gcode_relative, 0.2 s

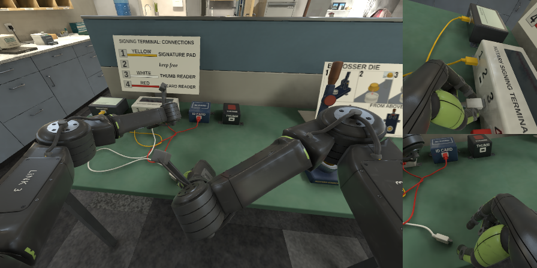R 382 79 59, 32 51 -80, 85 -53 0, 16, tips 15 25 124, 15 69 126, 6 44 74, -10 40 66, -22 39 59. L 723 282 37, 79 7 -61, 17 -98 10, 4, tips 11 -32 125, 17 -58 127, 7 -45 63, -10 -43 56, -22 -42 51. Base. Head 5 39. Camera 109 9 452, 77 7 -63, 9 -100 0

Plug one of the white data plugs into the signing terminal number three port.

T1 G91 G1 X-0.6 Y-0.2 Z0.3 A0.0 B0.0 C0.0 S15.7
T2 G91 G1 X-5.4 Y-0.4 Z0.0 A0.0 B0.0 C0.0 S0.0
